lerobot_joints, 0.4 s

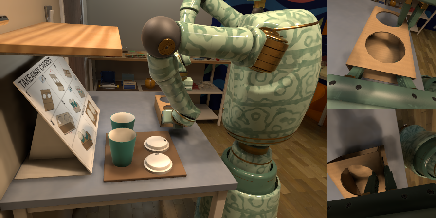R joints 138 -14 -142 116 126 -30 169, 361 -9 40, 0 0 -100, -93 -38 0, 15. L joints -65 144 13 134 105 49 120, 354 115 17, 34 -77 -54, -91 -41 0, 62. Torso joints 245. Base. Camera 211 959 437, 19 -89 -40, -97 -24 8
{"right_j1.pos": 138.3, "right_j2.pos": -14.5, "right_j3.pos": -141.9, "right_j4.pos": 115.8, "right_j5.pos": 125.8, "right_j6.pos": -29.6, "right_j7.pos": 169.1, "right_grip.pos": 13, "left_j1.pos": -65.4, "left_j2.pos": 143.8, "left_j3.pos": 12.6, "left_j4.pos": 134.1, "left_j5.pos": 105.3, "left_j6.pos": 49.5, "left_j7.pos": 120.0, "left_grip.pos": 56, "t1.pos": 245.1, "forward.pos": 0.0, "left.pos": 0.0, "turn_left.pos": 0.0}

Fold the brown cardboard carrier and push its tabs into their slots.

{"right_j1.pos": 142.1, "right_j2.pos": -10.1, "right_j3.pos": -137.6, "right_j4.pos": 117.4, "right_j5.pos": 131.1, "right_j6.pos": -35.4, "right_j7.pos": 167.5, "right_grip.pos": 30, "left_j1.pos": -57.6, "left_j2.pos": 137.2, "left_j3.pos": 7.4, "left_j4.pos": 139.1, "left_j5.pos": 105.9, "left_j6.pos": 42.5, "left_j7.pos": 120.2, "left_grip.pos": 50, "t1.pos": 245.2, "forward.pos": 0.1, "left.pos": 0.1, "turn_left.pos": 0.0}
